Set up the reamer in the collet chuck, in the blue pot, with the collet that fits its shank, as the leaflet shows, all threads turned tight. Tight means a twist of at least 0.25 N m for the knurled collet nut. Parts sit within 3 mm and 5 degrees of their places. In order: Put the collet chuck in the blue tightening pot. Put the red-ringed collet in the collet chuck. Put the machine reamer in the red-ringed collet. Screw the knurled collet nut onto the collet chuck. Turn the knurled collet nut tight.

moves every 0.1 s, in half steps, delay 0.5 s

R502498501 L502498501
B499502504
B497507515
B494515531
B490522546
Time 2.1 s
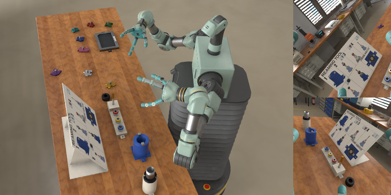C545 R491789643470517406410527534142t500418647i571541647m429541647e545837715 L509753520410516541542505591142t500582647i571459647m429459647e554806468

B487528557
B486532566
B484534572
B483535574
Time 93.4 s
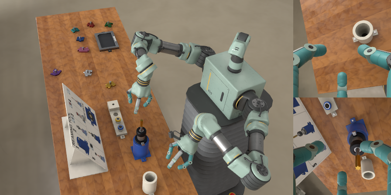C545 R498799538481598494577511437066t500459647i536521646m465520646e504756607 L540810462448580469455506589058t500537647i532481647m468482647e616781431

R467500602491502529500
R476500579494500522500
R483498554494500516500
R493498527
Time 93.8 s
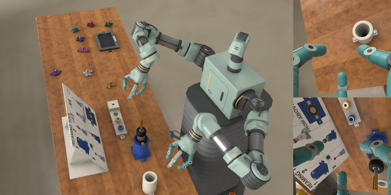C545 R490799560460591486574523437066t500459647i536521646m465520646e504758633 L540810461448580469455506589058t500537647i532481647m468482647e617781431

hold
hold
hold
R502498501
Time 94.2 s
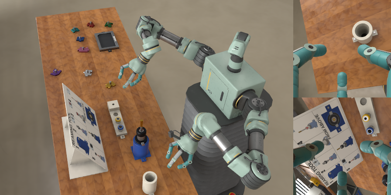C545 R484799577445581481569531435066t500459647i536521646m465520646e510764656 L540810462448580469455506589058t500537647i532481647m468482647e617781431

hold
hold
hold
hold
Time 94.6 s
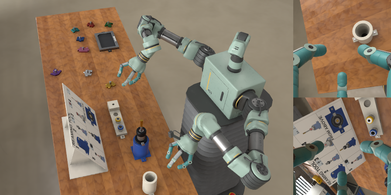C545 R483799579443580480568532434066t500459647i536521646m465520646e511766660 L540810462448580469455506589058t500537647i532481647m468482647e616781431

hold
hold
hold
hold
hold
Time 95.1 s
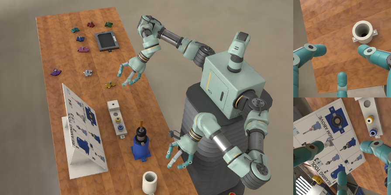C545 R483799579443580480568532434066t500459647i536521646m465520646e511766660 L540810462448580469455506589058t500537647i532481647m468482647e616781431

hold
hold
hold
hold
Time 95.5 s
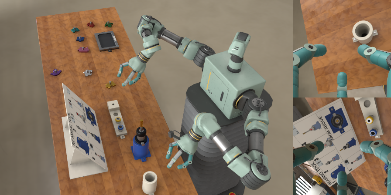C545 R483799579443580480568532434066t500459647i536521646m465520646e511766660 L540810462448580469455506589058t500537647i532481647m468482647e616781431

hold
hold
hold
hold
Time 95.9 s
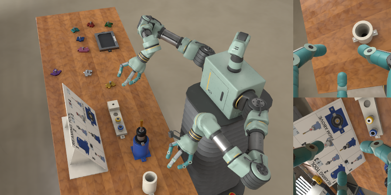C545 R483799579443580480568532434066t500459647i536521646m465520646e511766660 L540810462448580469455506589058t500537647i532481647m468482647e616781431

done
